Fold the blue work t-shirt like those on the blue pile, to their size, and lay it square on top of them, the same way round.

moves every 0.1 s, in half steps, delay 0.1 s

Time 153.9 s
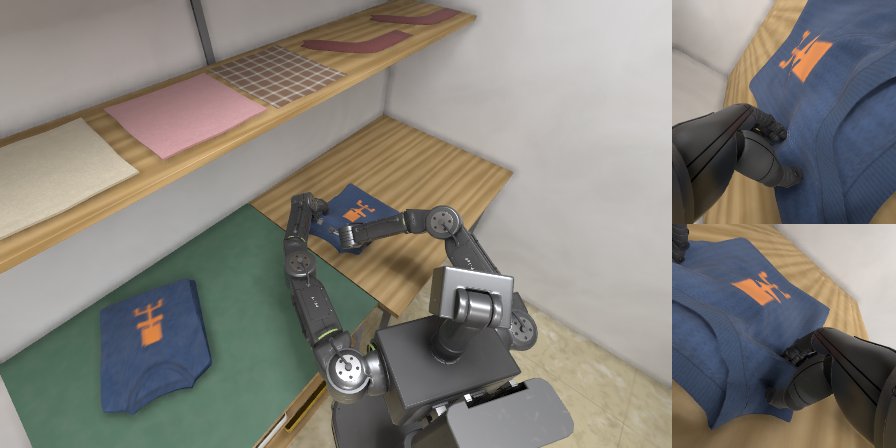C549 R526740436494599509563497577036t514523604i517569607m504575605r489577602l477577591e580664397 L490740471490599512437504423040t512480605i517430606m504425606r490424602l477424591e479693375

Rt499500499i500494498r500490500l500493501 Lt502491497i500511498m500510499l499504500
Rt499491502i500503500m499500500r500498500l500499500 Lt501505500i500502499m500503500r500503500l500501500
Rt499482502i501509500m500505500r500506500l500507500 Lt500519503i500491501m500494501r500497500l500496500
Rt499480501i501511500m500507500r500508500l500507499 Lt500523502i500488501m500492501r500495500l500496500
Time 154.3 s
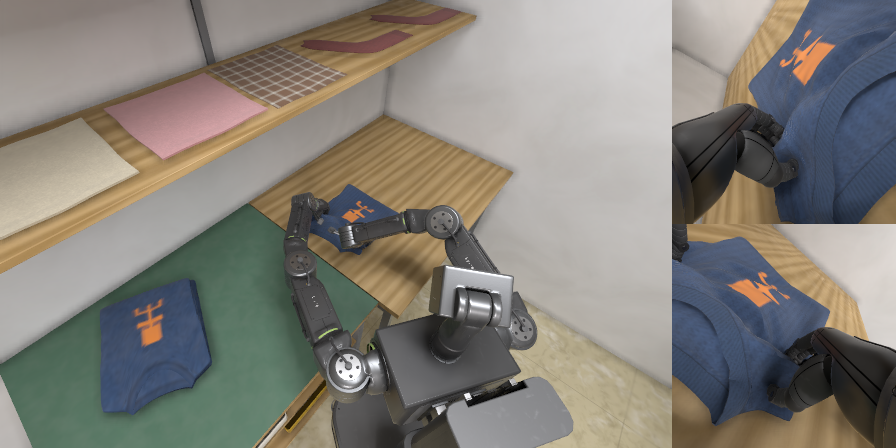C549 R527740437494599510563496577030t514523603i517564605m503568605r489568602l476570592e580664397 L491741471491599513436504423027t513474602i517437605m504433605r490430602l477427592e479693375

Rt499480501i501510500m500507501r500507500 Lt500522501i500488500m500492500
Rt499484500i500507500 Lt501519499i501491499m500496500l500499500
Rt499488499i500505500m500504501r500501500l500502499 Lt501515499i501494499m500499500
Rt498491499i500501500 Lt502511499
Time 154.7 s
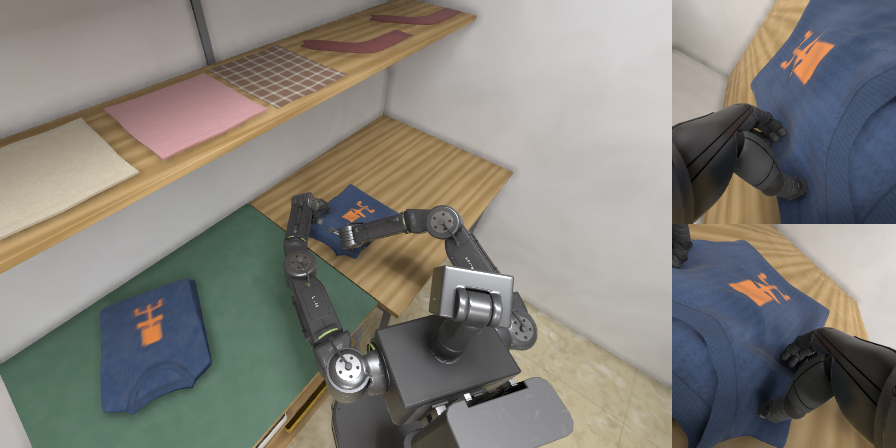C549 R526740437494599509563497577059t513503605i518576605m504574605r489575602l477573592e580664397 L491740471491599513437504423058t512496604i517424605m504425605r490426602l476424591e479693375

Rt499498500m500501500r500496500l500500499 Lt501499500i500502500r500503500l500503500
Rt500512501i500494500m500497500r500495500l500498500 Lt501485501i500508501m500503500r500505500l500505500
Rt501525499i499489500m500494499l499499499 L500506497t502474498i500514500m500506499l500504500
R501506499t501532497i499485500m500492500l499501499 Lt503469496i500516499m500508499l500501499
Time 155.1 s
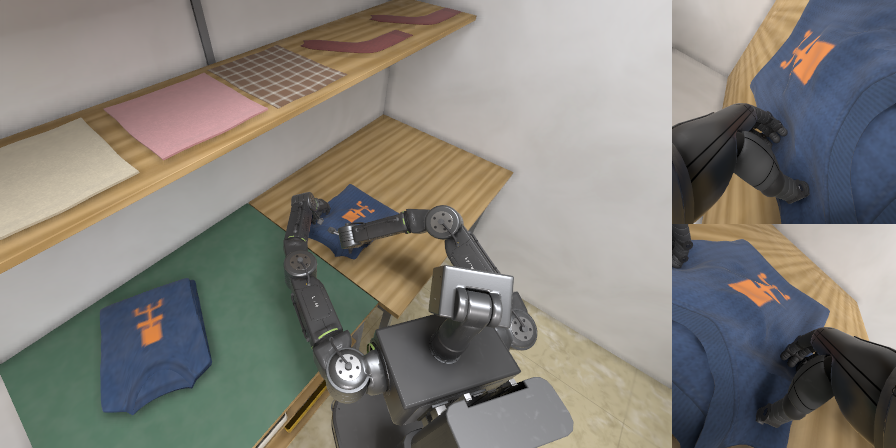C549 R526740437494599509563497577059t513502605i518574605m504573605r489572602l478570593e580664397 L491740471491599512437504423055t512495604i518427605m504427605r490429602l477430593e480693376

Rt501528495i500486499m500491499r500496500l499500499 Lt503473494i500515498m500509499r500505500l500502499
Ri500488498m500489499r500491500l499494498 Lt502486497i500512499m500509500r500510500l499507498
Rt500508497l499496499 Lt500496499i500508499r500508500l499504499
Rt499496501i500498500m500497501r500497500l499499499 Lt500507502i500502500m500501500r500502500l499500499
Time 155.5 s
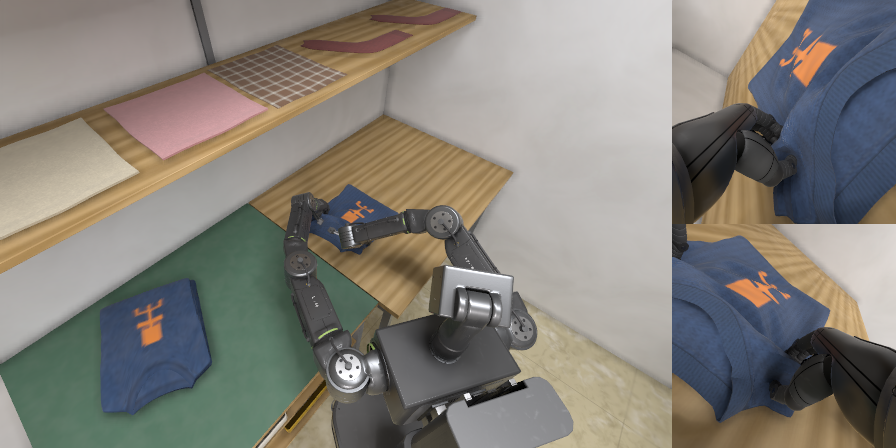C549 R526740437494599510563496577020t514529602i517561605m504564604r490566602l477564594e580664397 L491741471491599513437504423019t514469601i518439605m504437604r490436602l477437594e480693376

Rt499486503i500505501m500503501r500502500l500505499 Lt499516503i500495500m500496500r500496500l500494499
Rt499483503i500508501m500505501r500504500l500506499 Lt499518503i500493501m500495501r500494500l500493499
Rt499483502i500508500m500505501r500504500 Lt499518502i500493501m500495501
Rt499486501i500507500m499505501r500503500 Lt500515502i500494501m500498501
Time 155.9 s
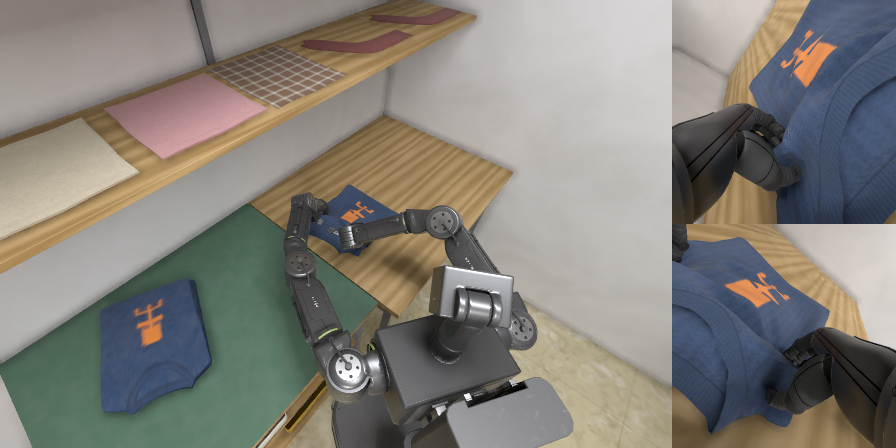C549 R526740436494599510563496577034t514518604i517564605m504565604r490566602l477569592e580664397 L491740471491599513437504423034t512481604i517436605m504434605r490434602l477432592e479693375

Rt499488500r500502500 Lt501513501i500495500m500499500
Rt499491500i501503500r500502500
R500506500m500503501r500501500 Li500496500
Rt499496500r500499500 Li501497500
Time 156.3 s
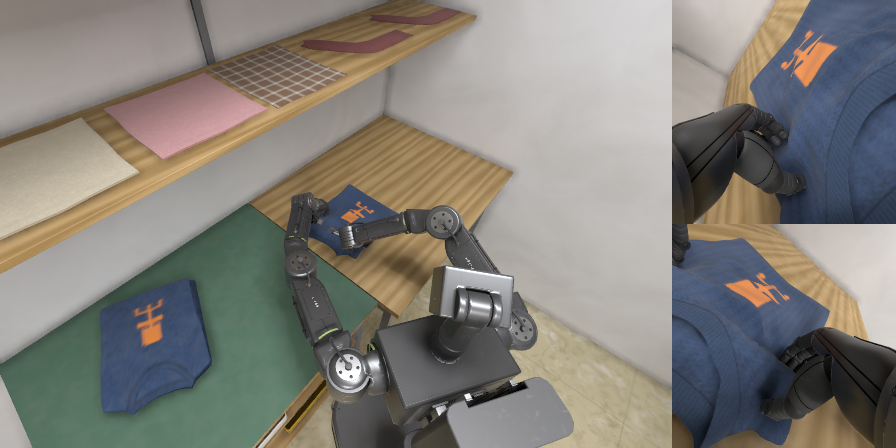C549 R526740437494599509563497577049t513507604i518570605m503567605r490569602l477570592e580664397 L491740471491599513437504423046t512491605i517432605m504432605r490432602l477430592e480693376

Rt499504500i500498500m500500501r500495500l500496500
Rt500514499i499494500m500497500r500494500l500495500 Lt501499500i500501500m500501500r500504500l500504500
Rt501523497i499489499m500495499 Lt502490499i500505500m500503500r500505500l500506500
Rt501523496i499489499m500494499r500497500l500497500 Lt502483497i500509499m500504499
Rt501513498m500494500r500495500l500495500 Li500509499m500504499r500503500l500503500
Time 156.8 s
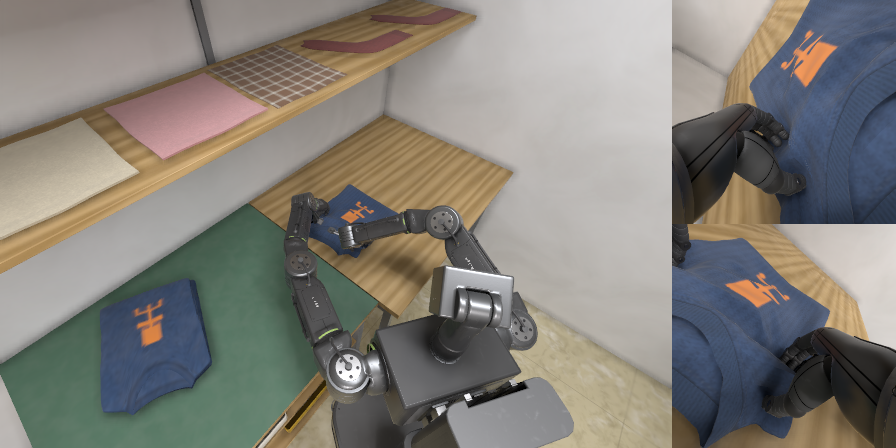C549 R526740437494599509563497577036t513516604i517565605m503565605r490564602l477566592e580664397 L491740471491599513437504423044t512489605i517432605m504433605r490435602l477433592e480693376

Rt500505499m500494500r500493500l500494500 Lt501488498m500505499r500504500l500503500
Rt500500501r500493500l500494500 Lt501497500m500504500r500505500l500504500
Rt499498501r500494500l500495500 Lt500501501r500505500l500505500
Rt499497501i501499500r500495500 Lt500502501
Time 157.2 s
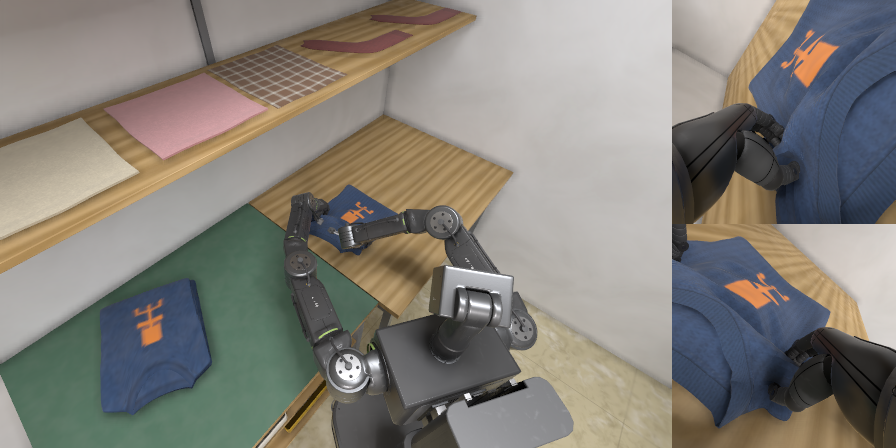C549 R526740437494599510563496577021t514526603i517559604m503561604r490560602l476560592e580664397 L491741471491599513437504423026t513476602i517438605m504438604r490440602l477438592e480693376

Rt499497501m500497501 Lt500503501i500502500r500502500l500503500
Rt499497501i500500501m500498501 Lt500503501r500502500
Rr500497499l500499500 Lt500504501
Rm500498500r500496499l500498500
Rm500497500 Li500501501m500501501
hold
Rr500497500 Ll500501500
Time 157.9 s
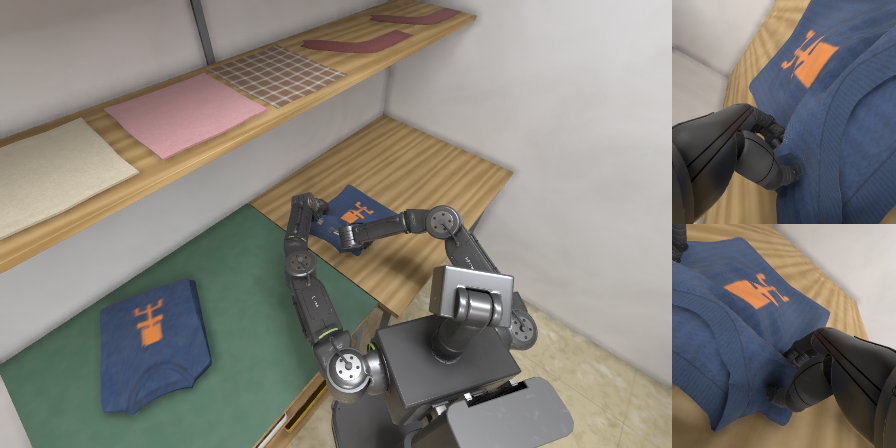C549 R527740437494599510563496577023t513523604i517558605m503559605r489555602l476555592e580664397 L491740471491599513437504423027t512478603i517439605m504439605r490444602l476442592e480693376

Li500502500m500502500r500502500
Ll500502500
Rl501499500
Rt499498500m500499500r500499500l500501500 Lm500501500r499500500l501500500
Rt499496500i500502500m500501500r500503500l500505500 Lt500505501i500499500m500498500r500495500l500495500
R500504497t499494500i500504500m500503500r500507500l500509500 Lt500506501i500497500m500496500r500491500l500491500
Rt499494501m500504500r500508499l500509500 Lt500507501r500491500l500491500
Rt499494501i501504500r500507499 L501504496t501507501i501497500m500497500
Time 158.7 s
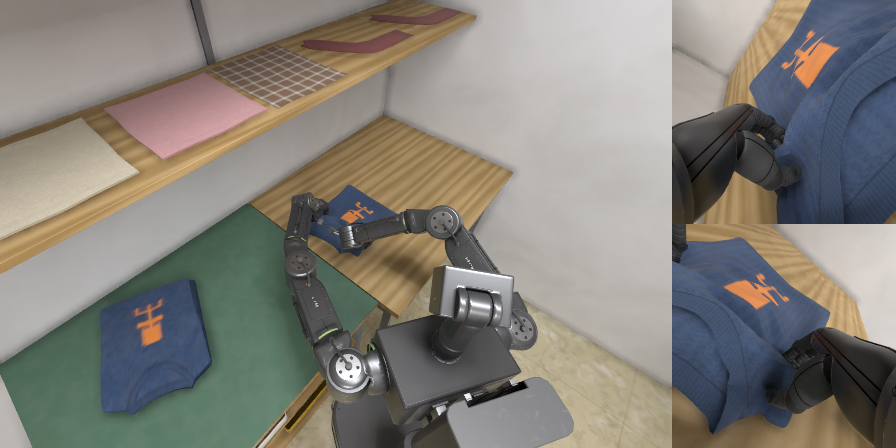C549 R526740437494599510563496577026t513521604i517559605m503560605r489557603l477559592e580664397 L491740471491599513437504423029t512480604i517438605m504438606r490441602l477440592e479693375

Rt499495501i501504500r500506499 Lt501507501m500497500
R500506500t499495500m500502500r500504500 Lt501507501i501498500
Rt500498500i500502500r500501500l500499500 Lt501504501i500499500m500500499r500501500
Rt500503500i500499500m500500501r500493501l500495500 Lt501497500i500502500r500506500l500506500
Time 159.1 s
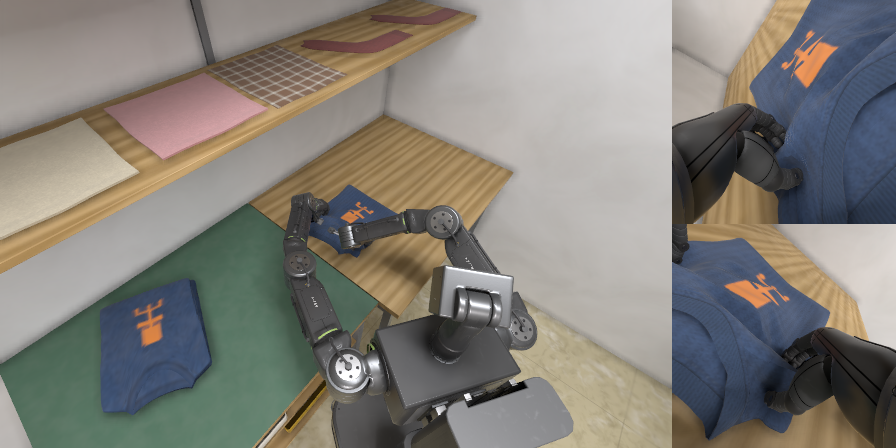C549 R526740437494599510563496577033t513517604i518563605m503562604r489565602l476565592e580664397 L491740471491599513437504423036t512484604i518436605m504435605r489435602l477434592e479693375

R501504499t501511498i499495499m500498500 Lt501491499i500505500m500503500
Rt501519495i499490498m500496499 Lt502485497i500507499m500504500
Rt502523493i499488498m500494499 L501506499t502484496i500508498m500504499
Rt502520493i500489498m500494499r500497500l500498500 Lt502481494i500511497m500506498r500502500l500502500
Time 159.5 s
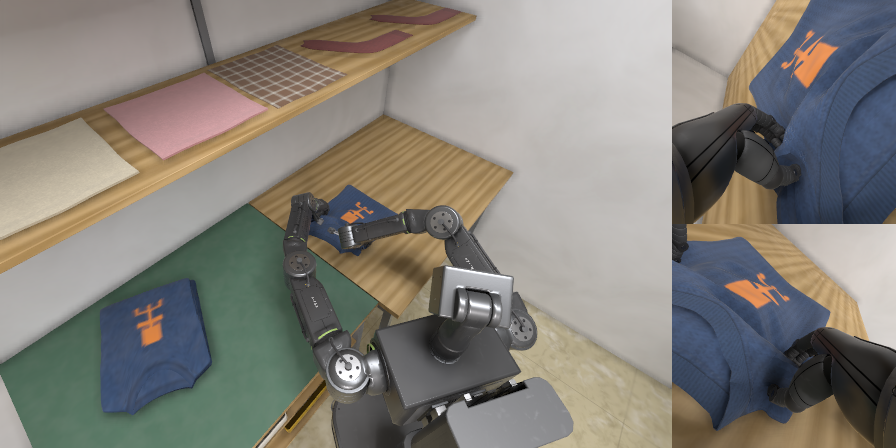C549 R526740437494599510563496577019t514528602i517558604m503561604r489559603l476560592e580664397 L491740471491599513437504423025t512476603i517439605m504438605r489441602l477440592e479693375

Rt501514495m500495499r500496500 Lt502488496i500509498m500505499r500503500l500503500
Rt501514495i500490498m500495500r500495500l500497500 Lt502485495i500511498m500506499
R500506500t501513496m500495500l501497500 Lt502488496r500503500l500502500
Rt501516494i500489497m500494499r500495499 Lt502486495i500511498m500506499r500503500l500502500
R501504499t501517493i500488497m500493499r500495499l500497500 Lt502486494i499512497m500506499r500503500l500502500
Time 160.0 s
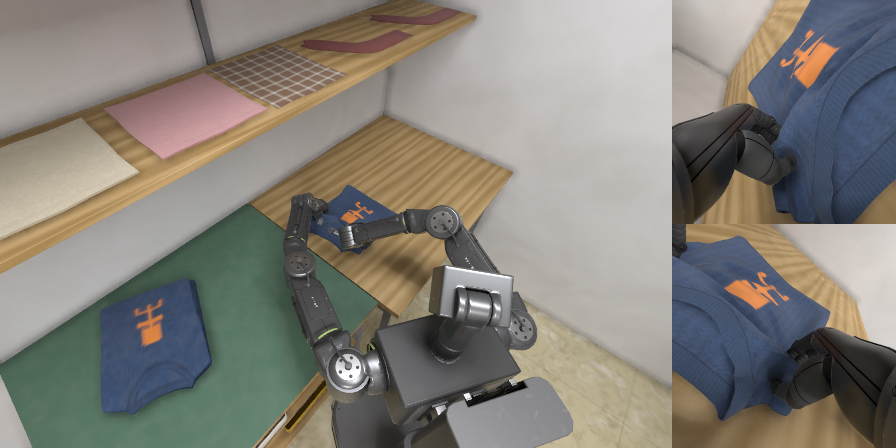C549 R526740437494599510563496577013t514531602i517556605m503557604r489557603l477556592e580664397 L491741471491599513436504423011t513467601i518443604m504443604r489444602l477443592e479693375

R500504497t502518492i500487496r500495499l500497500 Lt502485494i499513497m500506499r500503500l500503500
Lt502484493m500506498r500503500
Rt502519492i499487496m500493498r501496500 L500506497i500513496r500503499l500502500
Li500514496m500506498r500503499l500502500
L500504497t502483493
R500506500t501520491i500486496r500496499l500499500
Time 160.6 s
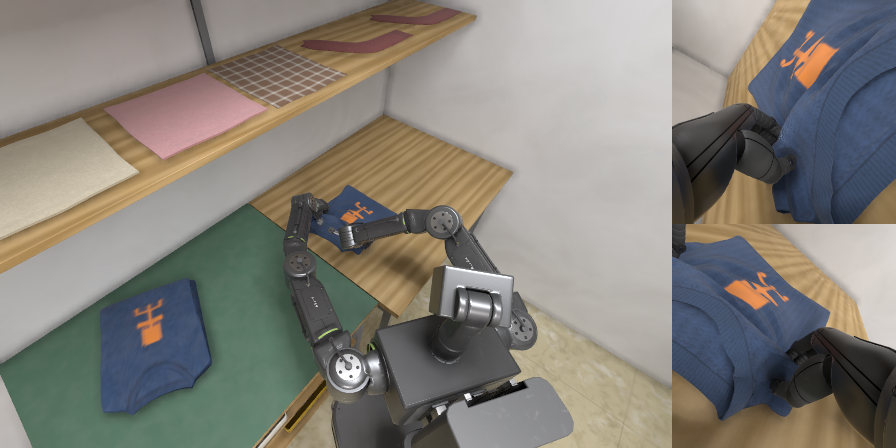C549 R526740437494599510563496577011t514532603i517556605m503555604r490555603l477553592e580664397 L491741471491599513436504423009t513467602i518444605m503445604r489447602l476447592e479693375

Rm500493498 Lr500503500
Rr500494498 Lt502482492m500507498l500501500
R500504497 Li499515496
Rl500499500 L501506499
Lr501503499
Rm501493498 Li500515495l501501500
Lt503481491m501507498
Lr500503499
Rm500493498 L500506497
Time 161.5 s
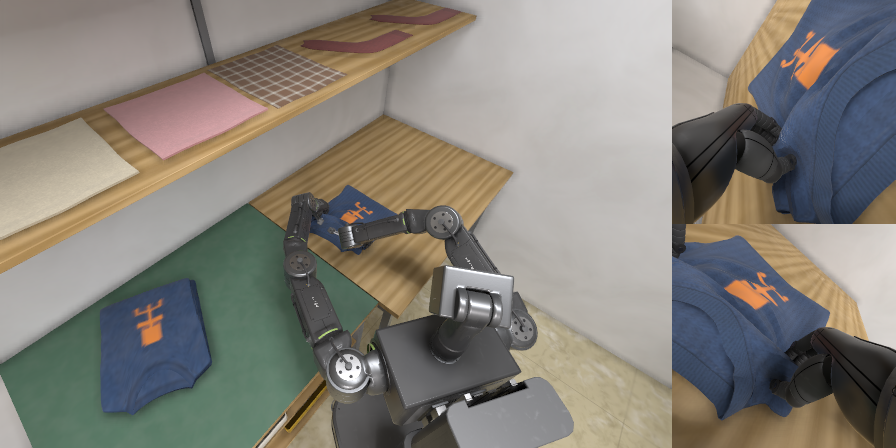C549 R526740437494599510563496577011t514531603i518555605m504554604r489553603l477551592e580664397 L491741471491599513436504423009t513467602i518445605m504446605r490448603l477449592e479693375

Li499515495
hold
R500500500i499486496 L500500497
R500486500e497488500 L500486497e507486504
R500466500t501521491e497470500 L500466497e507468504
R501446499i499485495e500452500 L500446497e506452503
R501436496m500493498r501496499l500499500e500446500 L501436496e506444503
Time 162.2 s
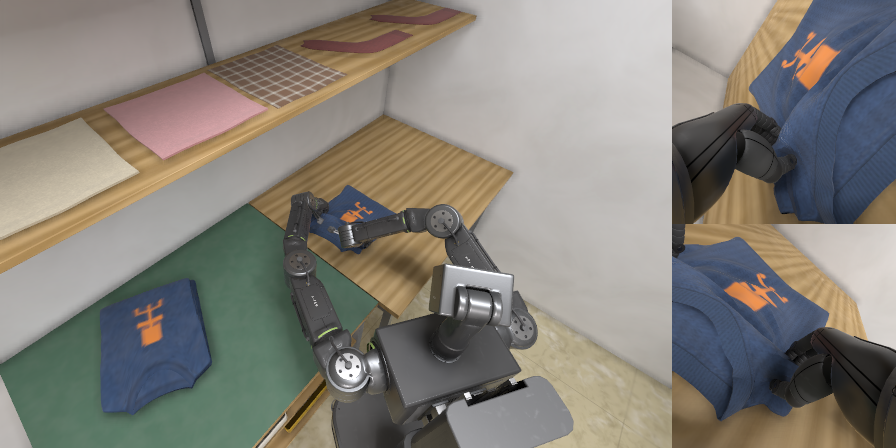C549 R526738437494599509563496577010t514531603i518555605m504554605r489552602l477551592e580662397 L491739471491599512436504423008t513467602i517445605m504447605r489448603l477449592e479691375

R501438496t502522490e499448501 L503438494i500515495r500503500e506446503
R503448497e496452502 L503448494e509450502
Rl500499500e494466503 L501466496e510464504
R503484500i499484495r500496499 Lt502480491l500501500
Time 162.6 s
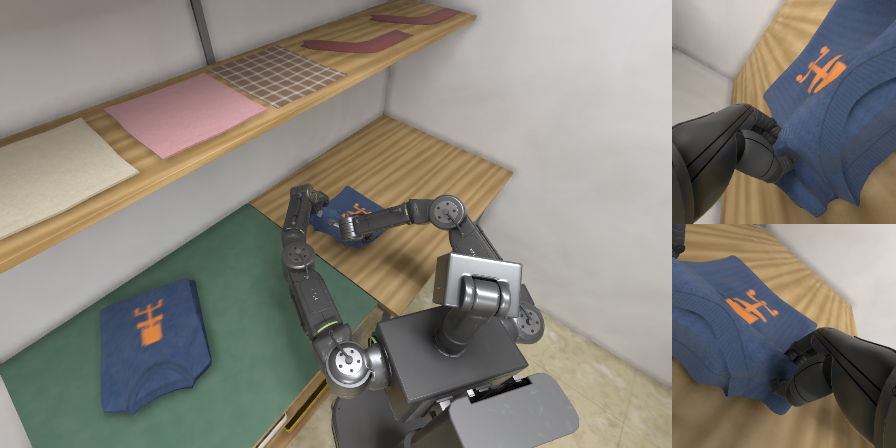C549 R526729437494599509563496577010t514532603i518555605m503553605r490551602l477550592e580653397 L490730471491599513436504423008t513467602i518445605m504447605r489449603l477449592e479682375

R501494499
hold
Rm500493498 Lm500507498
L504496496
Rt501523489 Li499516495
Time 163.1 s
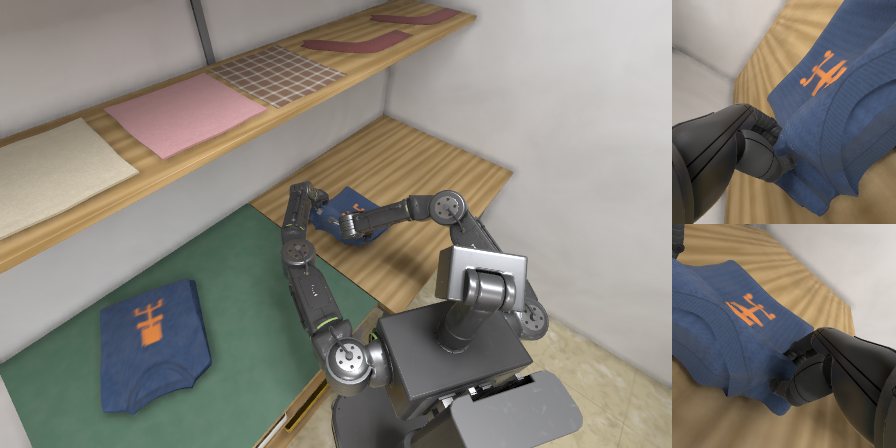C549 R526727437494599509563497577010t514531603i518555606m503553605r489550602l477550592e580651397 L490728471491599512436504423008t513467603i518445605m504447605r489449603l477450592e479679375

Rm501493497r500496499l500499500 Lm500507497r500503499
Ll500501500
Lt502479490
Rr501496498
Ri498484494 Lr501503499
hold
L501498496
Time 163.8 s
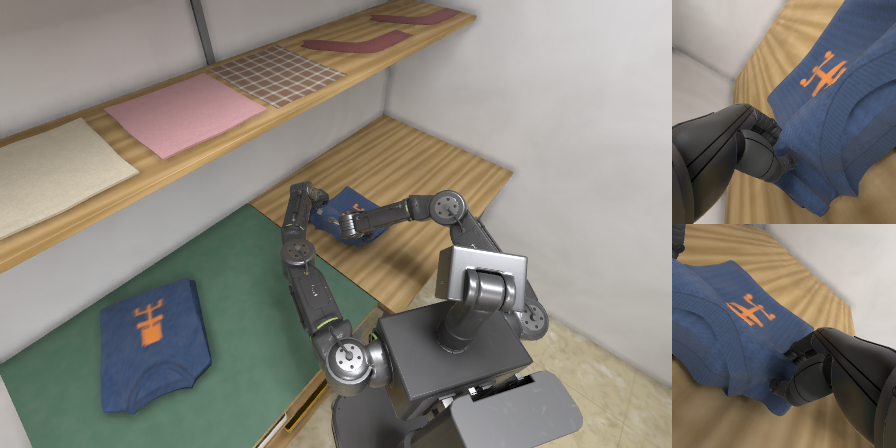C549 R526727437494599509563497577010t514531603i517555606m504552605r490549602l477549592e580650397 L491728471491599513436504423008t513467603i517446606m503447605r489450603l477451592e479679375

Rr500497499
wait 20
R503492497500498500500 L498488490500496500500
R501484496500496500500 L494480486500494500500
R500476494499492499500 L488470481499490499500
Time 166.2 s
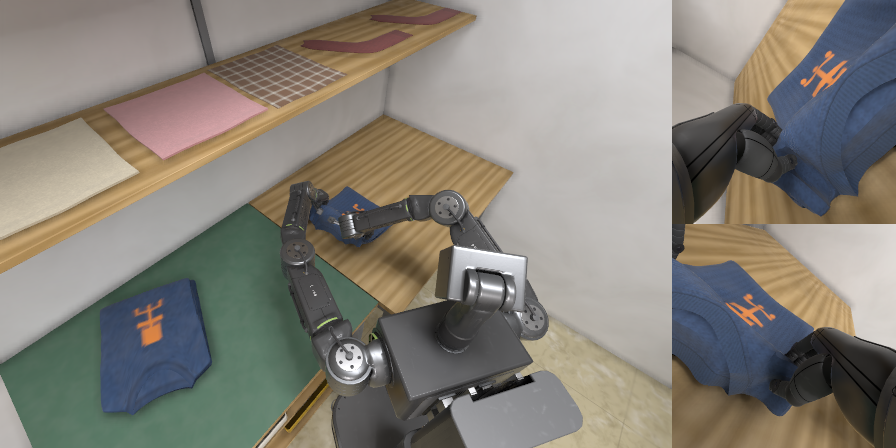C549 R526727437494599509563497578009t514531603i516555605m504552605r489549602l477549592e580650397 L490727471491599512437504422008t513467603i517446606m503448605r489450603l477451592e479679375

R500470494499490499500 L485468478499490499500
R498466496499488499500 L485466475499488499500
R498462496500488500500 L483462474499488499500
R498460496500486500500 L482460472497486500500
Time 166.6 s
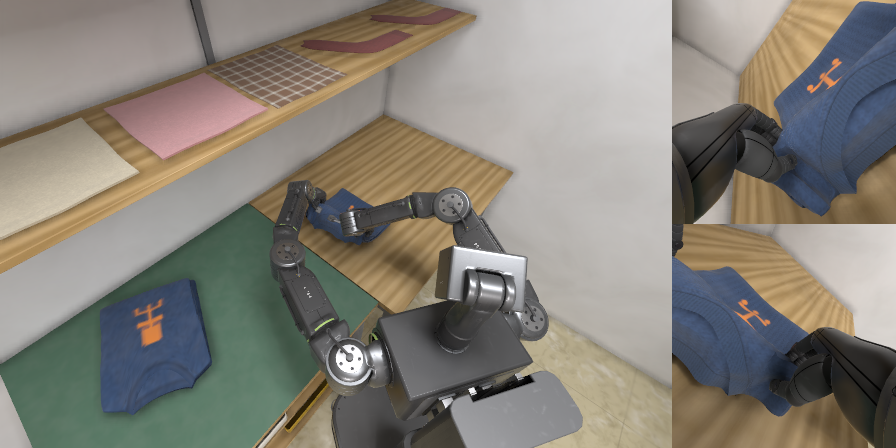C549 R526723436494599508558497581009t514531603i516555605m504552605r489549602l477549592e581648397 L488723468491599511442504419008t513467603i517446606m503448605r489450603l477451592e472676372

R498458493500484500500 L480456471497484500500m500507497
R498454496499484499500 L479454470499482499500i500516494
R498452496497484500500 L477450468499482499500
R497450494497482500500 L479450467497482497500e469464472
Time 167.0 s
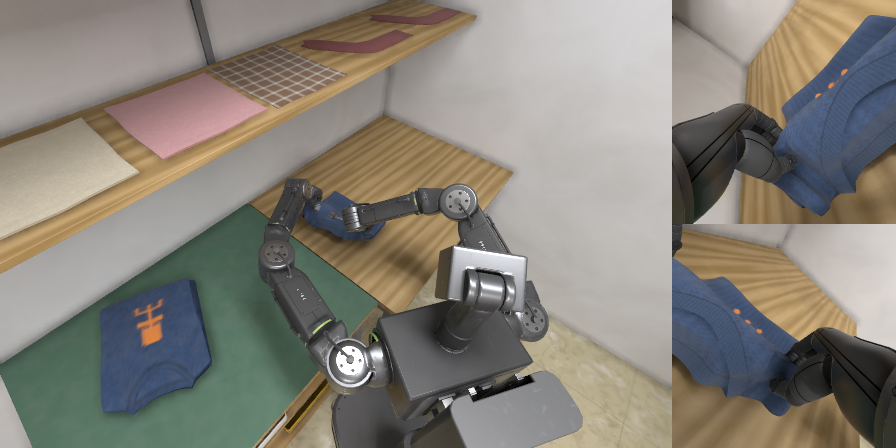C549 R525716436494600508551497586009t514531603i516555605m504552605r489549602l477549592e584644396 L485716464490599510449503414008t513467603i517446606m503448605r489450603l477451592e466671368

R494448495497482500500 L477448466497482497500e472462474
R496448496499482499500e512472490 L477448466497482497500e476460473
R494448495500482500500t501523489e511470485 L477446463497482497500
R494446495500480500500e508464480 L477446463499480499500
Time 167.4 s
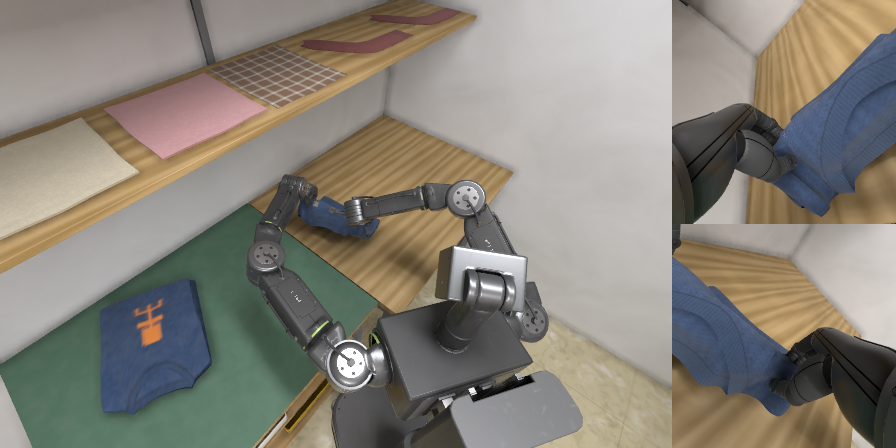C549 R524708435493600506543498590009t515532603i516555605m504552605r489549602l477549592e587640395 L481709459491599507457503410008t512467603i518446605m503448605r489450603l477451592e461665363

R494446495500480500500e506462479 L476444461499480499500
R493444496499480499500e508466480 L479444461499480499500
R493444496499480499500e511474485 L479444461497480497500
R493444496499480499500e512480490 L479444461497480497500
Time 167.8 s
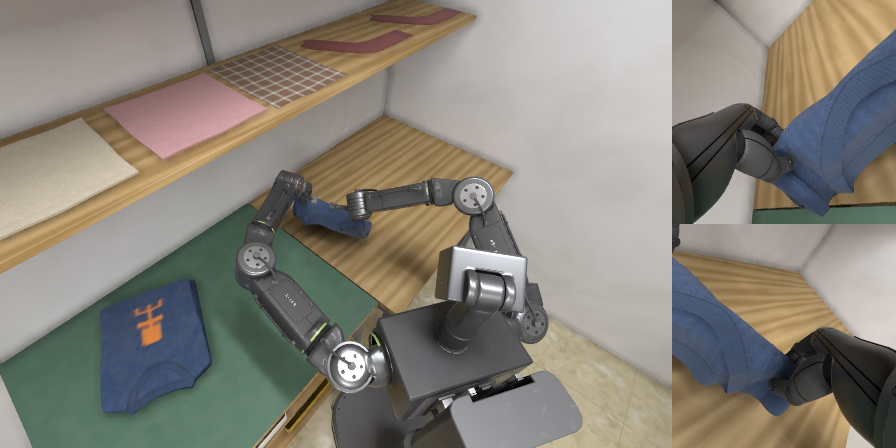C549 R523700434493600505533498594009t516532603i516555605m504552605r489548602l477549592e588634392 L477700453491599506467503406008t512467603i518446605m503448605r489450603l477451592e456659357

R491444498499480499500e514484494 L479442461497480497500
R491444498499480499500e513486495 L480444463497480497500
R491446498500480500500e511488494 L480444463497480497500
R491446498500480500500 L481446461499480499500
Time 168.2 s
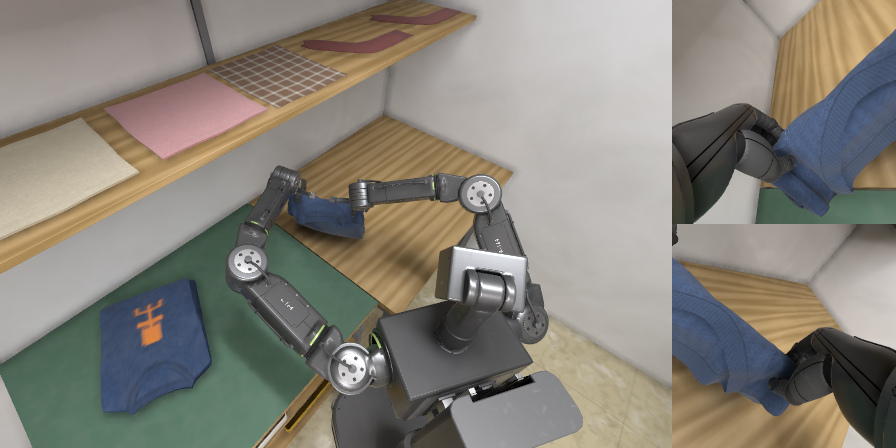C549 R521692434494600503522499597009t516532603i516555605m504551605r489548602l477549592e590631390 L473692447492600504478502402008t512467603i518446605m503448605r489450603l477451592e453654351

R491448498500480500500 L483446463499480499500
R491448498499482499500 L483448463499480499500
R491450498499482499500r500497499 L483450465499482499500
R491452498499484499500 L484450467499482499500
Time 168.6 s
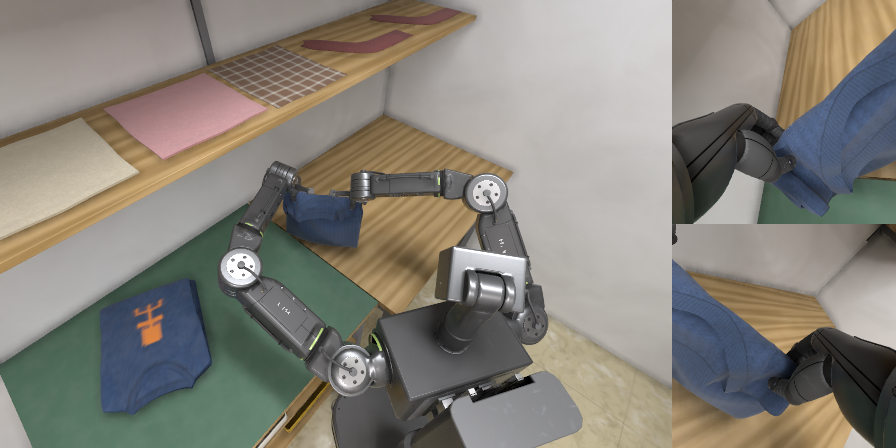C549 R519684434494600502512499599008t517532603i516555605m504551605r489548602l477549592e592629389 L470684442493600502489501401008t511467603i518446605m503448605r489450603l477451592e451650346

R490454499500484500500e498488490 L486452468499484499500
R491456498500484500500e495484485 L489456468497484497500
R491458498500484500500e494482483 L489458471499486499500
R491462498500486500500e494488489 L490460472499486499500
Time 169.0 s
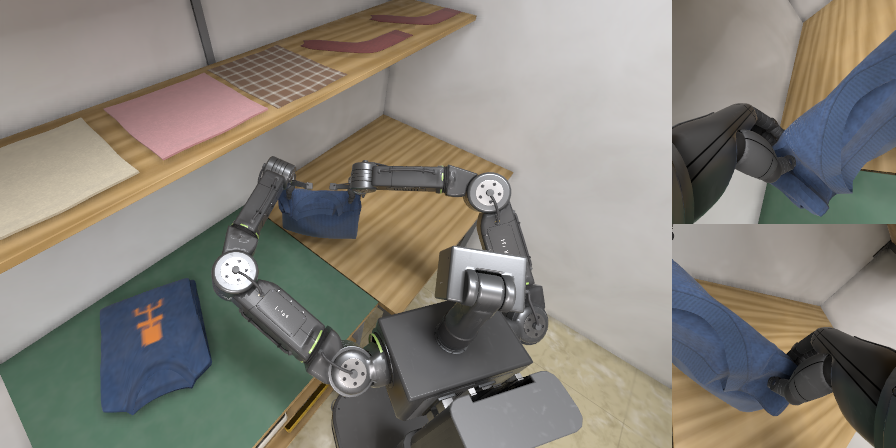C549 R517677434495600501503499600008t517532603i516555605m504551605r489547602l477549592e592627388 L468677437494600501497501400008t511467603i518446605m503448605r489450603l477451592e450647342

R491464498500488500500e495494493 L492462473499488499500
R493468499500488500500e494498497 L492466476499488499500
R494472497500490500500 L495470479499490499500
R497478497 L497480486
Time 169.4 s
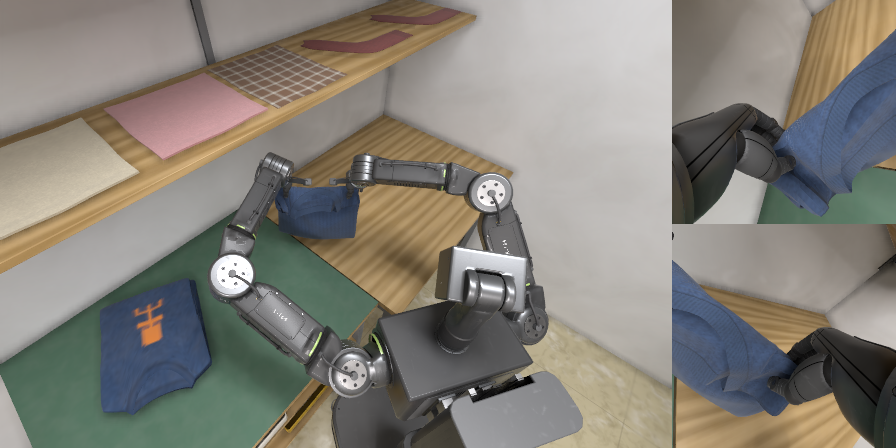C549 R515671434495600500496500600008t518533603i516555605m504551605r489547602l477549592e592625386 L466671433495600500504500400008t511467603i518446605m503448605r489450603l477451592e449645339

R500488497500496500500 L500488492500496500500
hold
L503496497500498500500
hold
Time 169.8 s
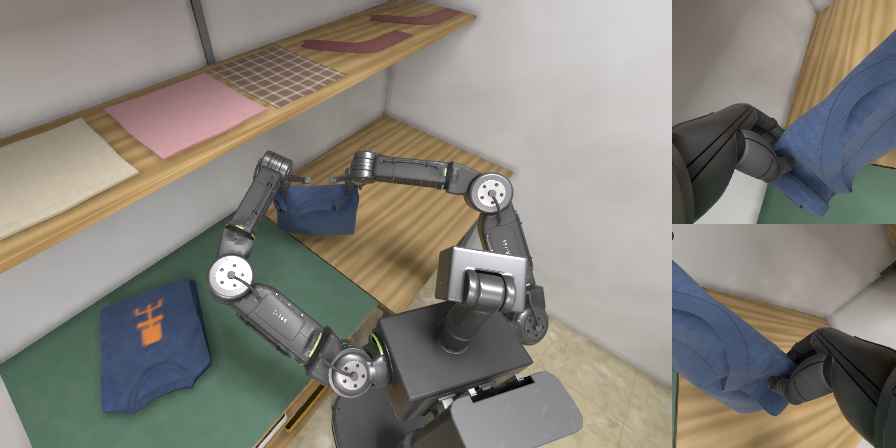C549 R515670434495600500494500600008t518533603i516555605m504551605r489547602l477549592e592625386 L465670432495600500506500400008t511467603i518446605m503448605r489450603l477451592e449644338

hold
hold
hold
hold
hold
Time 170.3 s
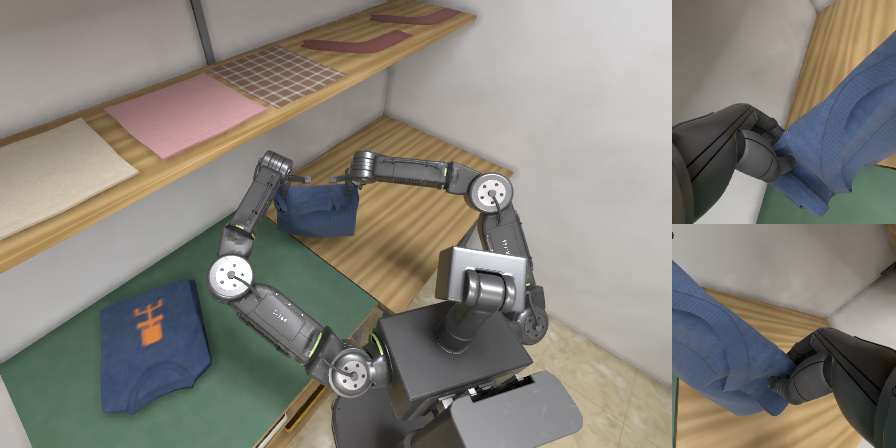C549 R515670434495600500494500600008t518533603i516555605m504551605r489547602l477549592e592625386 L465669432495600499507500400008t511467603i518446605m503448605r489450603l477451592e449644338

hold
hold
hold
hold
B500501507
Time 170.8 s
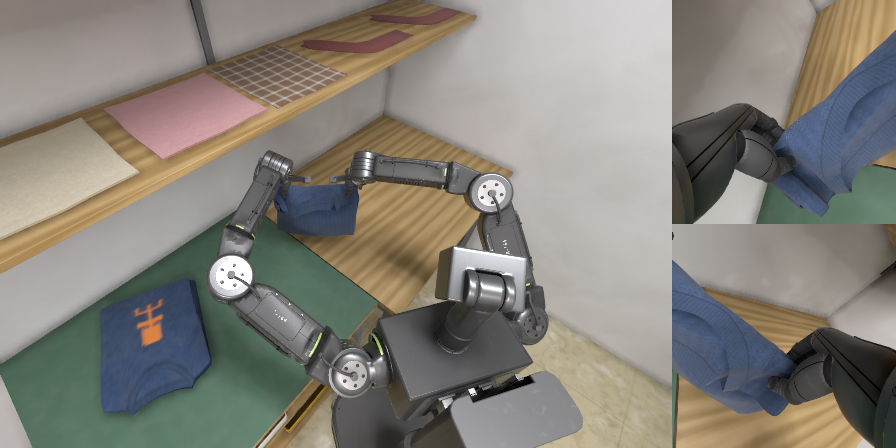C549 R515670434495600500494500600008t518533603i516555605m504551605r489547602l477549592e592625386 L466670432495600499507500400008t511467603i518446605m503448605r489450603l477451592e449644338

B499502520
B498504537
B497505552
B497506563
